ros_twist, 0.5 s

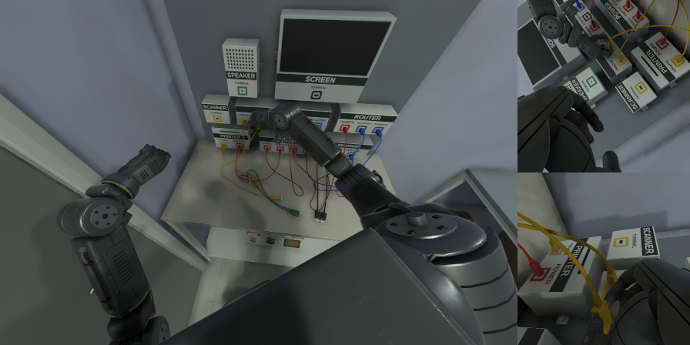R 665 -284 1061, 54 -29 -79, 61 78 14, 6, tips 18 26 90, 15 51 91, 5 38 52, -8 36 47, -19 35 42. L 539 97 1179, 98 5 -18, -5 100 0, 14, tips 14 -21 90, 14 -58 91, 5 -37 62, -8 -34 55, -18 -33 50. Base. Head -25 52. Camera 122 -33 1516, 56 -26 -79, -42 -91 0

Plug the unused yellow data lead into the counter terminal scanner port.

right_twist: {linear: {x: 0.001, y: 0.001, z: 0.000}, angular: {x: -0.10, y: 0.11, z: 0.15}}
right_gripper: {position: 0.000}
right_thumb: {thumb_x: 0.000, thumb_y: 0.000, thumb_z: 0.000}
right_index: {index_x: 0.000, index_y: 0.000, index_z: 0.000}
right_middle: {middle_x: 0.000, middle_y: 0.000, middle_z: 0.000}
right_ring: {ring_x: 0.000, ring_y: 0.000, ring_z: 0.000}
right_little: {little_x: 0.000, little_y: 0.000, little_z: 0.000}
left_twist: {linear: {x: 0.000, y: 0.000, z: 0.000}, angular: {x: 0.00, y: 0.00, z: 0.00}}
left_gripper: {position: 0.014}
left_thumb: {thumb_x: 0.000, thumb_y: 0.000, thumb_z: 0.000}
left_index: {index_x: 0.000, index_y: 0.000, index_z: 0.000}
left_middle: {middle_x: 0.000, middle_y: 0.000, middle_z: 0.000}
left_ring: {ring_x: 0.000, ring_y: 0.000, ring_z: 0.000}
left_little: {little_x: 0.000, little_y: 0.000, little_z: 0.000}
cmd_vel: {linear: {x: 0.000, y: 0.000}, angular: {z: 0.000}}
head: {pan: 0.00, tilt: 0.00}
